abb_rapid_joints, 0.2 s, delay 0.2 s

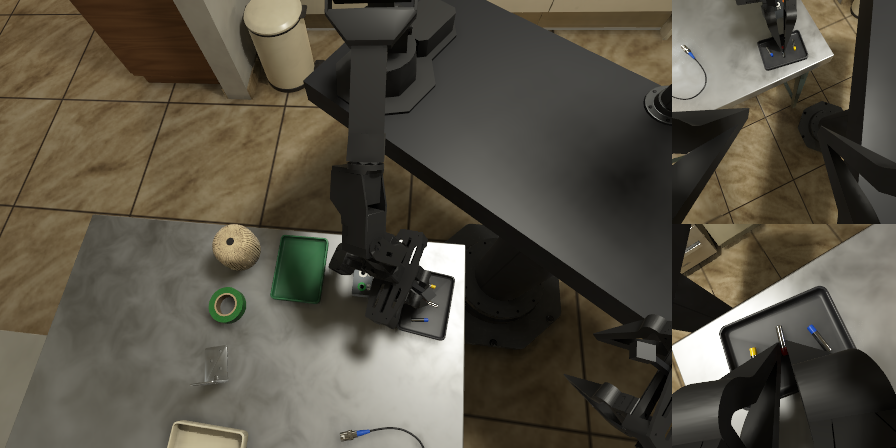R joints 37 29 98 -143 -49 -96, 379 -113 17, -15 46 -88, 94 33 2, 6. L joints 49 7 101 19 47 124, 335 86 163, 11 -48 -87, -99 4 -15, 66. Camera 513 -80 676, -19 -33 -92, -68 72 -12
T_ROB_R: MoveAbsJ [37.0,28.8,97.9,-142.9,-49.4,-96.3], vmax, fine, tool0;
T_ROB_R: g_MoveTo 5.9;
T_ROB_L: MoveAbsJ [48.6,6.9,100.9,18.9,47.0,124.0], vmax, fine, tool0;
T_ROB_L: g_MoveTo 66.0;

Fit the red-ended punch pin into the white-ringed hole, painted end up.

T_ROB_R: MoveAbsJ [37.0,28.8,97.9,-142.9,-49.2,-96.3], vmax, fine, tool0;
T_ROB_R: g_MoveTo 0.7;
